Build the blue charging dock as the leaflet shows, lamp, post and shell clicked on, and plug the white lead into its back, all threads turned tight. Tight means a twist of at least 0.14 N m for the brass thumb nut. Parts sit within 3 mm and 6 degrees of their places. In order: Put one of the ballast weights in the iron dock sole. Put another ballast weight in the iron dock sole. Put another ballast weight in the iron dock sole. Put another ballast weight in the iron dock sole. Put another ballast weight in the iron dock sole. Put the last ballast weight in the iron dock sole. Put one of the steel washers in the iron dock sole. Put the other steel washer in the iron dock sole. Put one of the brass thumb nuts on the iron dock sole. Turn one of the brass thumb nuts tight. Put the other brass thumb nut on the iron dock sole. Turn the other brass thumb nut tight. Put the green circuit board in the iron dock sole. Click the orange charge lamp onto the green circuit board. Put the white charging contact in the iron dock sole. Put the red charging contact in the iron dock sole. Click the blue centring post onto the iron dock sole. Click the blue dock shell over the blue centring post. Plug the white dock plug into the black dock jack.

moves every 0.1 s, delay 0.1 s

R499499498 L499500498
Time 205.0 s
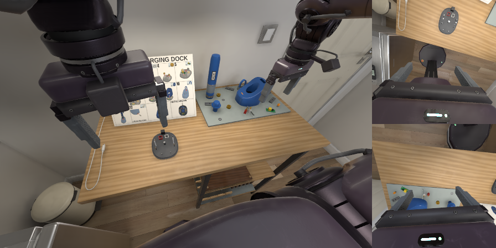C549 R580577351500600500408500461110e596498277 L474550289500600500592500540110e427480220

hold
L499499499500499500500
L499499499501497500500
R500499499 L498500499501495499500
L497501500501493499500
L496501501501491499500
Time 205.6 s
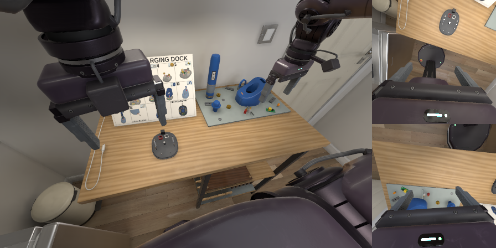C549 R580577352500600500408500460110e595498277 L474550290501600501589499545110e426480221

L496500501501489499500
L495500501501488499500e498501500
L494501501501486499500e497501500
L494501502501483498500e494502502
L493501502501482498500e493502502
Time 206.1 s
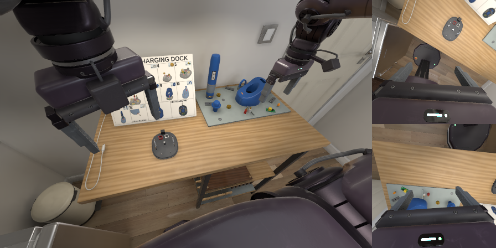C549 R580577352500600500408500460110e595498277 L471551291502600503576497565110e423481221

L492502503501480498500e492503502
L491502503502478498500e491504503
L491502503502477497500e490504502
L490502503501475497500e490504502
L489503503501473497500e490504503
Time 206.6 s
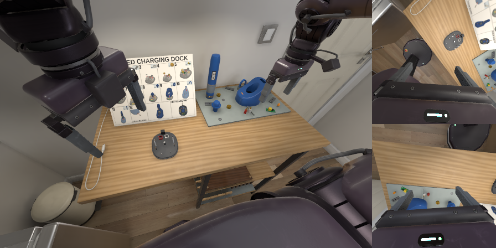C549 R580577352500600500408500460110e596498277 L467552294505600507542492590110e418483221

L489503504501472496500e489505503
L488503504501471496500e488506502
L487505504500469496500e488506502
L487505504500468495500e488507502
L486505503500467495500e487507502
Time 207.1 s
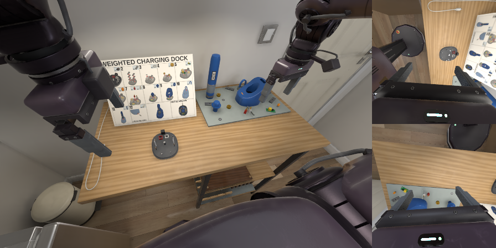C549 R580577352500600500408500460110e596498277 L461555297508599511486490599110e412486222

L485506503500465495500e487508502
L485506504500464494500e487508501
L485507503500464494500e487509501
L484507502499463494500e486509501
L483508502499462493500e486510501
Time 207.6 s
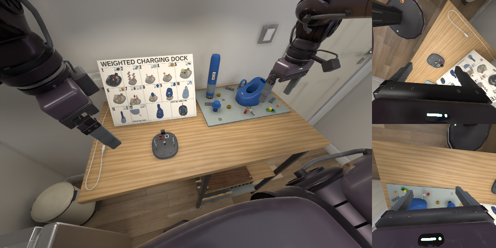C549 R580577352500600500408500460110e596498277 L453558299509598516426496567110e404491222

L482509503499461493500e486510501
L482509502499461493500e487511501
L483509501499461492500e487511500
L482510500498460492500e487511499
L482511499498460492500e488512500
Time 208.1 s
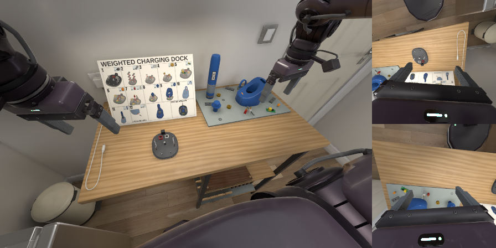C549 R580577352500600500408500460110e596498277 L443564301510597521401510498110e396497222

L482511499498460492500e488513499
L481511499499460492500e488513499
L481512499499460492500e488512499
L482513497498460492500e489512499
L482513496498460492500e490512498
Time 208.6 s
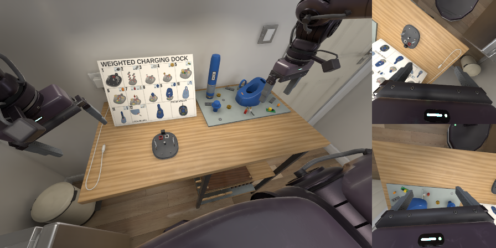C549 R580577352500600500408500460110e596498277 L433571302508597524433523429110e389504220

L482512496499461492500
L483512496499462492500
L483513495499462492500
L483513494499462492500
L484513494499464493500
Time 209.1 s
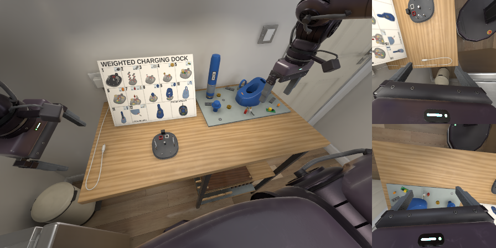C549 R580577352500600500408500460110e596498277 L424578300504596526504526404110e383512218

L485512493499465493500
L485512493499465493500
L485512493500466493500
L487512493500468494500
L487511492500469494500
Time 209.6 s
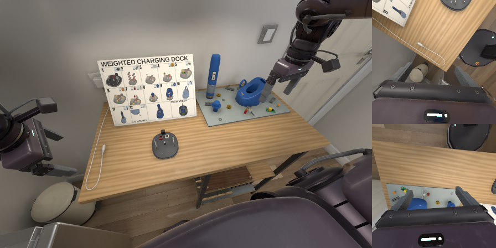C549 R580577352500600500408500460110e596498277 L415585297500596526566520428110e378519215

L488511492500471494500
L489510492500472495500
L489510492500473495500
L490509492501475495500
L491509492501476496500
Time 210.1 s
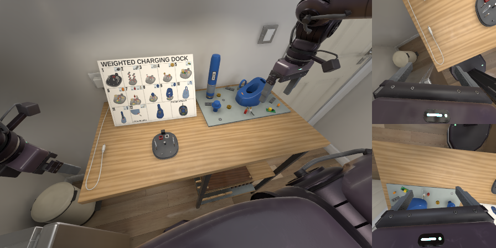C549 R580577352500600500408500460110e596498277 L409591293496597525596511474110e376525212

L491508492500478497500
L492507493500480497500
L493507494501481497500
L494506493501483497500
L494505493501485498500
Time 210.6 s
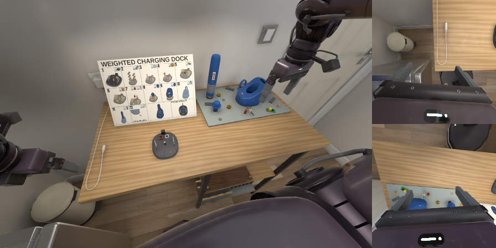C549 R580577352500600500408500460110e596498277 L404596290492597524599504514110e374529210

L495505494501487498500
L496504495500489498500
L497503496500491499500
L498502497501493499500
L498502497501495499500
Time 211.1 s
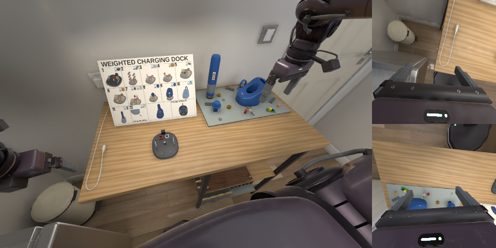C549 R580577352500600500408500460110e596498277 L402599288490597523594501535110e374532208

L499501497500496499500
L499500498
hold
hold
hold
hold
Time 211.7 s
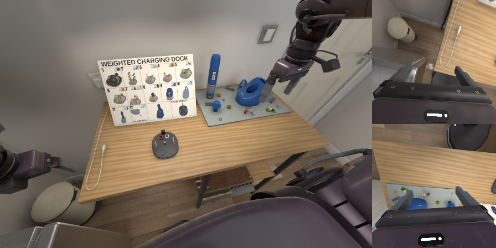C549 R580577352500600500408500460110e596498277 L401599287490597522592500540110e373532208

hold
L501499498e501496500
Le501496499
L500499498
hold
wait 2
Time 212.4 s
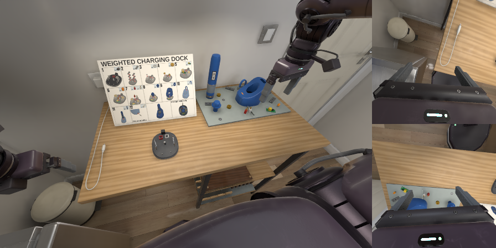C549 R580577352500600500408500460110e596498277 L402599287490597522592500540110e374531207

R500498499 L500500499
R500496498e499497502 Le500497502
R500494498e500494502 Le499495502
R500491499e500491502 Le499493502
R500489499e499489502 Le499492502
R500487499e499487502 Le499491502
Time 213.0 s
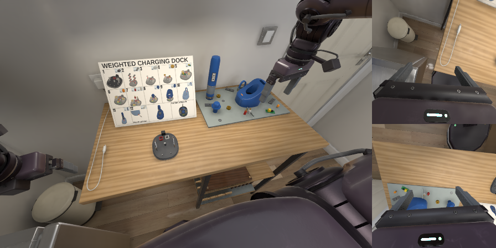C549 R580577352500600500408500460110e596498277 L402601287490597522592500540110e373532207

R500485498e499485502 Le499489502
R500483498e499483502 L500501499e499487503
R500481499e499481502 Le498487503
R500480499e499480502 Le498486503
R500479499e499480502 Le499485503
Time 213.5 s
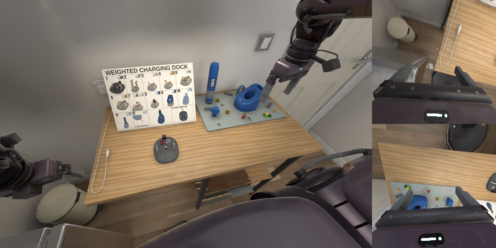C549 R580577352500600500408500460110e596498277 L402610287490597522592500540110e373535208

R500478498e499480502 Le499485504
R500478498e499479502 Le499485504
R500478499e499479502 Le499485504
R500479499e499479502 L500499498e499484505
R500480499e499479502 Le499484505
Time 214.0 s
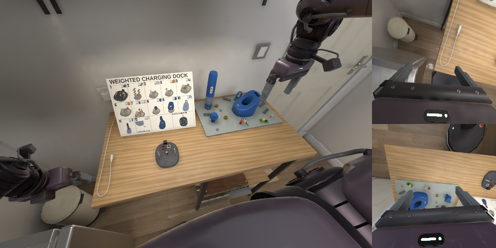C549 R580576351500600500408500460110e596497277 L402622287490597522592500540110e372538210

R501480498e500480502 Le499484506
R501481498e500481502 Le499485506
R500483499e499483502 Le499486506
R500485499e499486503 Le500488505
R500487499e499488502 Le500491504
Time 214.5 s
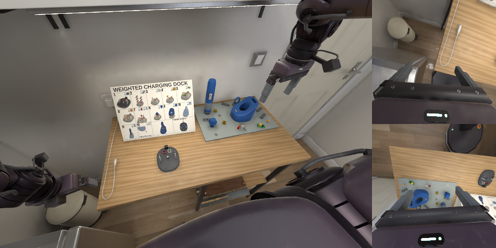C549 R580577351500600500408500460110e596498277 L402633287490597522592500540110e372540212

R500489498e499490502 Le500493504
R500492498e499492502 L500498499
R500494498e499494502
hold
hold
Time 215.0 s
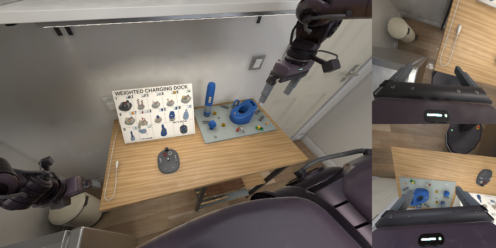C549 R580577351500600500408500460110e596498277 L402637287490597522592500540110e371542214

R500499499
hold
R502500498500501500500
R504501496501502501500
R507503494501503501500
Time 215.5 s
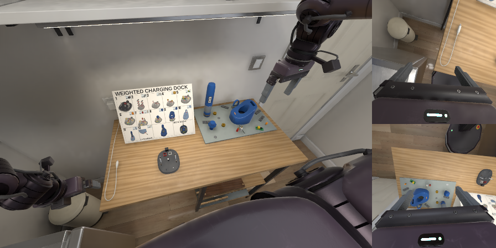C549 R581577351500600500408500461110e597498277 L402638287490597522592500540110e372542213

R509505493501505501500
R510507493501506502500
R511510492501507502500
R510513490501507503500
R508515489501507503500e518519492
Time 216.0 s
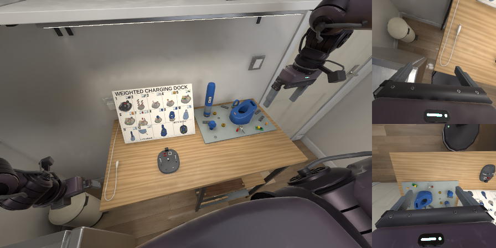C549 R586582348496600502404497472110e602502273 L402637287490597522592500540110e371542213

R506517489501508503500e520523493
R503520489501508504500e519524493
R499523489500507505500e518525494
R494525490500506505500e517528497
R488525491500505505500e516531499
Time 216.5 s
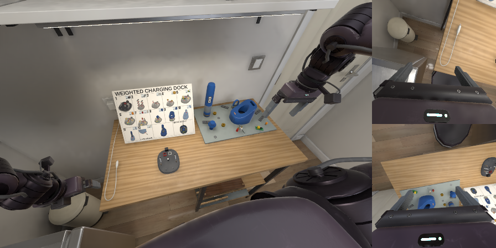C549 R587593343488599504402489485110e613514268 L402637287490597522592500540110e371542214

R482525492500504504500e514531502
R477524493500503504500e512533506
R472522495501501504500e510534509
R468520497502500504500e507534512
R464517498502499503500e504531516
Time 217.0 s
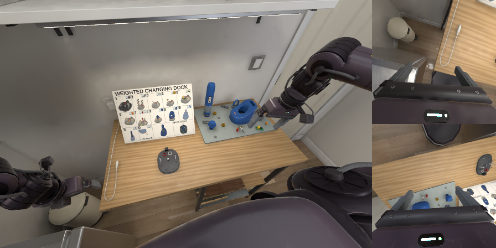C549 R575607340480598506402481490110e620532268 L401637287490597522592500540110e371542214

R461513498502498502500e501528520
R460509499503496502500e499525521
R460505500505495501500e496523523
R462502500506495500500e494519524
R463499499506495499500e492513526
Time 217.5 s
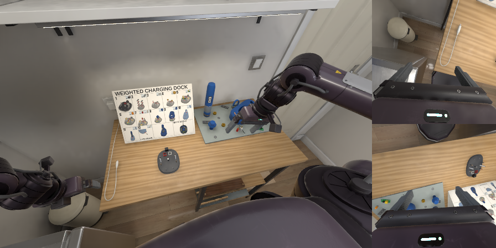C549 R554613340477597511404479483110e621547278 L402637287490597522592500540110e371541214

R466497499507495498500e490509526
R469495500508495498500
R472492500508494498500
R475491500508495498500e489501521
R478492500508495498500
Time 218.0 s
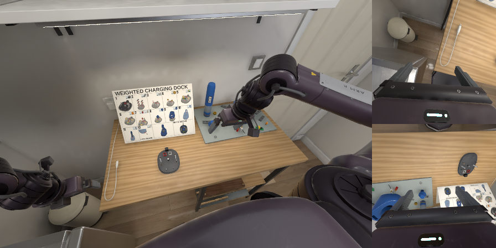C549 R536611341479595522405486471110e616552291 L402637287490597522592500540110e372542213

R482491500508496497500e489493517 Le501499502
R485491500508497497500e490491514
R487489501508497497500e490488514
R489490500507497497500
R492493500506497498500
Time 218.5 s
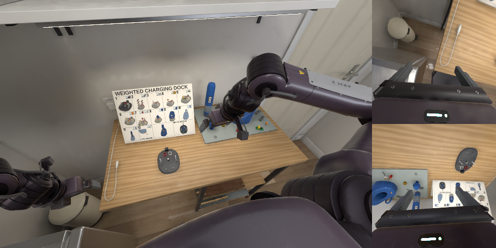C549 R527606342482592534407496463110e611549300 L402637287490597522592500540110e371542213

R495495500505498499500
R497496499503499499500
R498497499502499500500
hold
hold
